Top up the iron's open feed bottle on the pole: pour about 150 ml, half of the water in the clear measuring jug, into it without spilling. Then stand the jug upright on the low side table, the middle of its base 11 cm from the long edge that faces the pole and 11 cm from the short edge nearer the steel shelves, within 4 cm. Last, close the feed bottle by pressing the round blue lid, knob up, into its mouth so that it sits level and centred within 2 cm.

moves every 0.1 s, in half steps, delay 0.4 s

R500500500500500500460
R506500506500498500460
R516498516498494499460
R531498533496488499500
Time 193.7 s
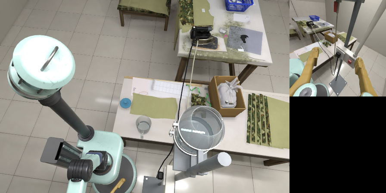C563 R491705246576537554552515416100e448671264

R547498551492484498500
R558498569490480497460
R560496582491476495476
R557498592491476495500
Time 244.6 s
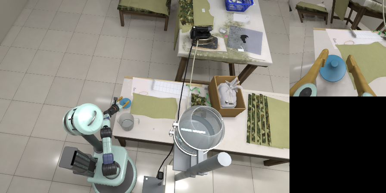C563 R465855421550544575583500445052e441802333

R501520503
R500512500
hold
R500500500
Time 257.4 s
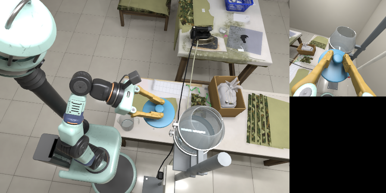C563 R515626301589544488486500401026e449641280

R501458498e500458500
R500462500e499458497
R500470500e494458487
R500484500e494472487
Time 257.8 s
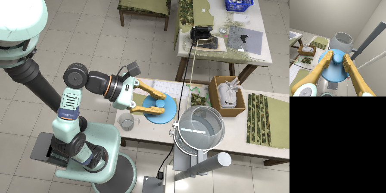C563 R515618301589544488486500401026e449633280

hold
hold
hold
hold
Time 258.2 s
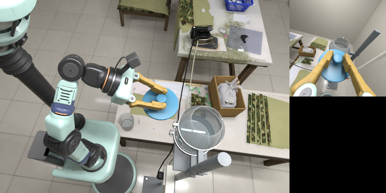C563 R515611301589544488486500401026e449624279

R512498495499502497500
R525498487
R547500479499500496500
R565500475498498493500
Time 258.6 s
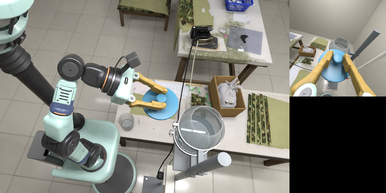C563 R515610301589544488486500401026e448622278

R581500469499500491500
R592502469499500491500
R592504475497500489500
R581508482497500489500
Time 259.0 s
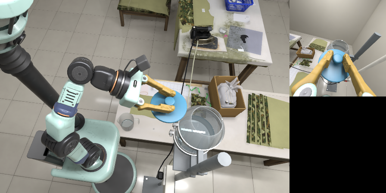C563 R522610299590542487486500401026e448622278

R561512488
R538514493
R516516497
R503516499501500503500
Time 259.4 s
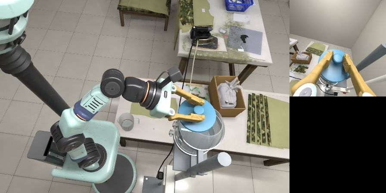C563 R541612293592536486486499401026e452622281

R496510501501500504500
R496508501502500507500
R497506501502500507500
R500506500500500506500
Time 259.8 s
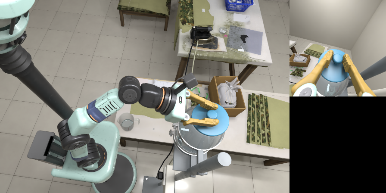C563 R549615292593535486486499401026e455623282

R500504500500500506500
R501504498502500507500
R501504498502500507500
R503506499500500506500
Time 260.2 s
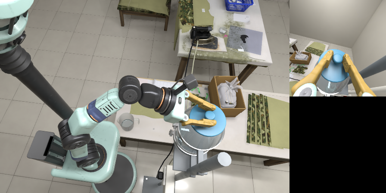C563 R548617292591539487486500401026e456623283

R502508501
R502508501
hold
hold
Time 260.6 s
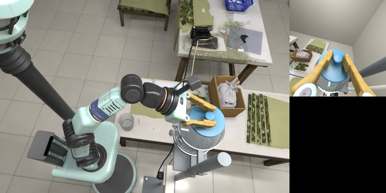C563 R548618292589544487486500401026e458623283

hold
R502504501501500503530
R502500501
hold
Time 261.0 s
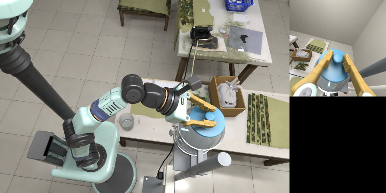C563 R548618292589544487486499401026e458623284

hold
R501498498
R496498499
R487496500
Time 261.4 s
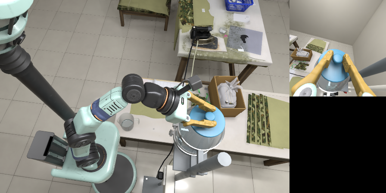C563 R548618292589545487486500401026e459624284

R476494503
R456490505
R439486508
R421482510
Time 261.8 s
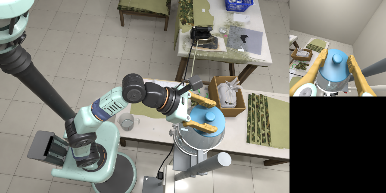C563 R548618292588545487486500401056e459624284

R412482512
R417484511
R432488510
R454492506
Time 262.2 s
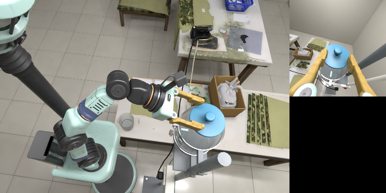C563 R538616293589545487486500401056e453623282

R472496503
R487498502
R496500501
hold
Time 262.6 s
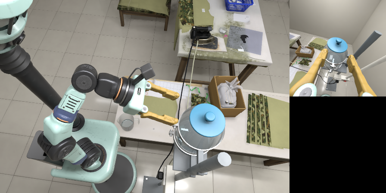C563 R521612295589544487486500401056e446623276

hold
hold
hold
hold
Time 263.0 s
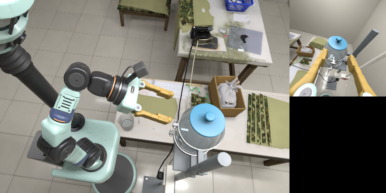C563 R519612296589545487486500401056e446623275

hold
hold
hold
hold
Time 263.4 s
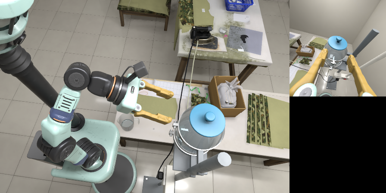C563 R519612296589545487486500401056e446623275

hold
hold
hold
hold
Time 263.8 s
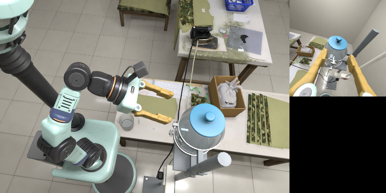C563 R519612296589545487486500401056e446623275

hold
hold
hold
hold
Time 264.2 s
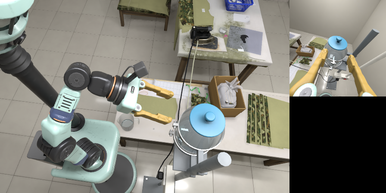C563 R519612296589545487486500401056e446623275

done
